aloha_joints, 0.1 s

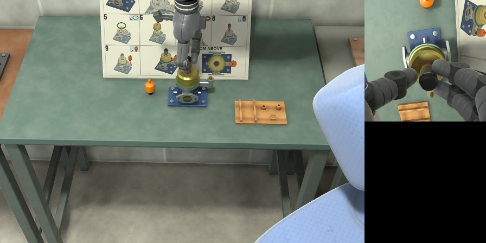R joints 140 -3 -143 97 -30 44 -140, 763 84 147, 0 0 -100, 86 -50 0, 19, tips 0 -22 176, 15 18 178, -15 20 178. Torso joints 560. Base. Camera -232 378 1070, 64 -18 -75, -28 -96 -1
[2.450, -0.047, -2.488, 1.695, -0.528, 0.769, -2.447, 0.12, 0.000, -0.022, 0.176, 0.015, 0.018, 0.178, -0.015, 0.020, 0.178, 0.560, 0.000, 0.000, 0.000]

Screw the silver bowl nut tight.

[2.409, -0.006, -2.413, 1.682, -0.651, 0.748, -2.141, 0.08, 0.000, -0.017, 0.176, 0.015, 0.018, 0.177, -0.015, 0.016, 0.178, 0.560, 0.000, 0.000, 0.000]
